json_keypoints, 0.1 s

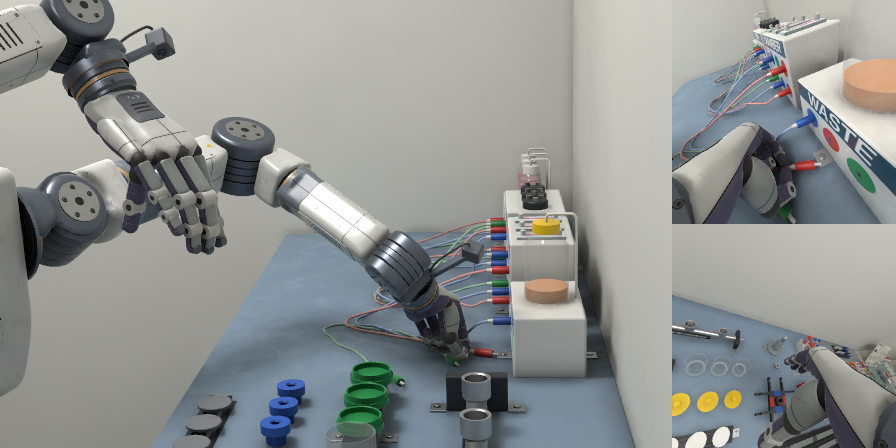R 444 76 345, 0 0 -100, 100 0 0, 96, tips 15 -12 123, 21 106 124, 4 106 125, -13 107 122, -28 104 102. L 386 690 -4, 32 18 -93, 49 -87 0, 0, tips 18 -34 106, 19 -51 108, 6 -44 74, -10 -41 66, -21 -39 60. Base. Camera 1240 -638 614, -61 75 -25, 78 62 -5
{"right": {"points": [444.4, 76.4, 464.9, 386.4, 76.4, 344.9, 502.4, 76.5, 344.9], "thumb": [15.0, -12.0, 123.1], "index": [21.1, 105.6, 124.2], "middle": [3.9, 106.3, 125.3], "ring": [-12.5, 106.7, 121.6], "little": [-28.1, 104.4, 102.2]}, "left": {"points": [348.4, 668.6, 107.5, 391.2, 681.7, -4.3, 381.3, 699.1, -4.2], "thumb": [18.1, -33.9, 106.0], "index": [19.4, -50.7, 107.8], "middle": [6.2, -43.7, 74.0], "ring": [-9.8, -40.5, 66.1], "little": [-21.0, -38.8, 59.7]}, "base": [0.0, 0.0, 0.000]}

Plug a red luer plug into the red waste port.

{"right": {"points": [444.7, 76.7, 464.8, 386.6, 76.6, 344.8, 502.6, 76.7, 344.7]}, "left": {"points": [348.8, 668.6, 106.8, 391.7, 681.7, -5.0, 381.8, 699.1, -5.0], "thumb": [17.7, -39.1, 104.5], "index": [20.4, -46.6, 105.2], "middle": [6.2, -43.6, 71.0], "ring": [-9.8, -40.5, 63.1], "little": [-20.5, -38.8, 56.6]}}
